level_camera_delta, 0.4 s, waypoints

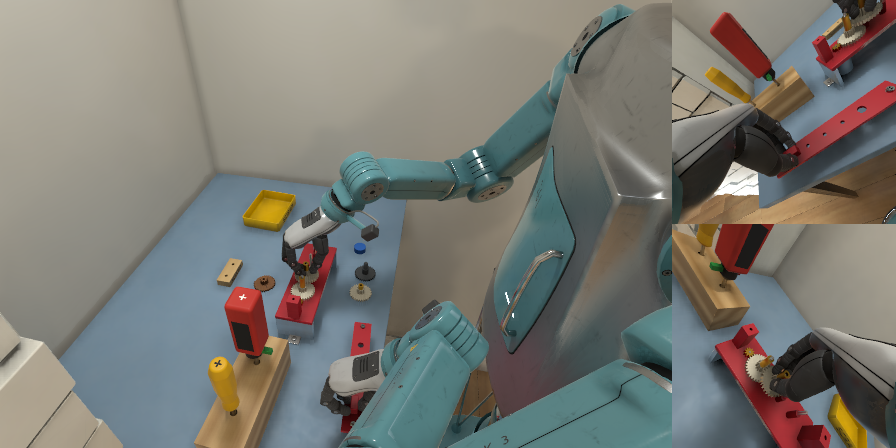R -58 562 547, -1 100 1, -100 -1 -9, 5, tips 15 36 124, 23 55 125, 6 56 125. L 27 593 294, 0 100 0, 100 0 -7, 7, tips 16 -36 125, 24 -57 125, 6 -59 124. Base. Camera 657, 0 63 77, 100 0 0

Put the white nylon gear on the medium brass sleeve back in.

R500509500500500500495t500511497i499495498m500494498 L500500500500500500493t503486496i497509496m500504499 B500500500
